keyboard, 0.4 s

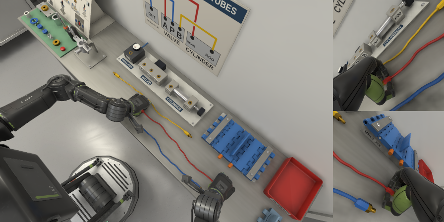R 206 793 -5, 9 99 -11, 72 1 70, 6, tips 18 31 107, 18 60 107, 6 44 74, -10 40 66, -21 39 60. L -110 792 320, -11 99 9, -71 -1 -70, 6, tips 18 -31 107, 18 -60 108, 6 -44 74, -10 -40 66, -21 -39 60. Base. Camera 789, 1 93 37, 100 -1 0

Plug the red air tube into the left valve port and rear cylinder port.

R> d1 r1 k6 l6 x3 thumb 0 1 -2 index 0 -2 -2 middle 0 0 -2 ring 0 0 -2 little 0 0 -2 L> a1 r1 w1 i6 j5 x5 thumb 0 -2 -2 index 0 2 -3 middle 0 0 -2 ring 0 -1 -2 little 0 0 -2
